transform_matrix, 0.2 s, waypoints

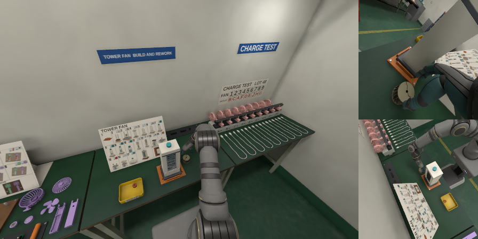R 493 -107 70, 0 1 -100, 1 100 1, 62, tips 13 2 105, 20 76 105, 6 76 106. Base. Camera 21 127 776, 75 -29 -60, -36 -93 0
matrix: -1.000 0.014 0.000 0.493 0.014 1.000 0.006 -0.107 0.000 0.006 -1.000 0.070; gripper: 0.062; thumb: 0.013 0.002 0.105; index: 0.020 0.076 0.105; middle: 0.006 0.076 0.106
base: 0.000 0.000 0.000

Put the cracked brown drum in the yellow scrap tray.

matrix: -1.000 0.014 0.001 0.492 0.014 1.000 0.006 -0.107 0.000 0.006 -1.000 0.055; thumb: 0.013 0.003 0.105; middle: 0.005 0.076 0.106
